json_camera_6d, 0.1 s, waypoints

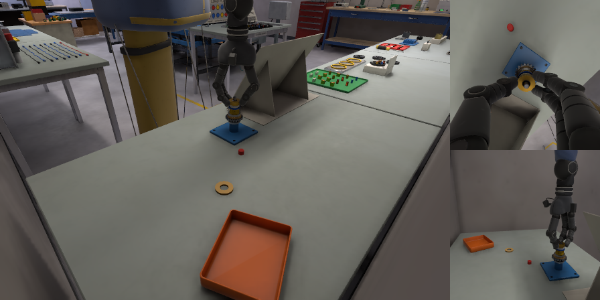R 33 -163 788, -1 83 55, -97 -15 21, 25, tips 0 -24 176, 15 23 178, -15 24 178. Base. Camera 425, 0 -83 -55
{"arm": {"position": [0.033, -0.163, 0.788], "rotation": [-0.261, 0.533, -0.805, -0.965, -0.150, 0.214], "gripper": 0.025, "thumb": [0.000, -0.024, 0.176], "index": [0.015, 0.023, 0.178], "middle": [-0.015, 0.024, 0.178]}, "base": [0.000, 0.000, 0.000]}

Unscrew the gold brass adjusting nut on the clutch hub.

{"arm": {"position": [0.034, -0.164, 0.789], "rotation": [0.491, 0.487, -0.722, -0.871, 0.265, -0.414], "gripper": 0.011, "thumb": [0.000, -0.012, 0.172], "index": [0.015, 0.014, 0.175], "middle": [-0.015, 0.014, 0.175]}, "base": [0.000, 0.000, 0.000]}
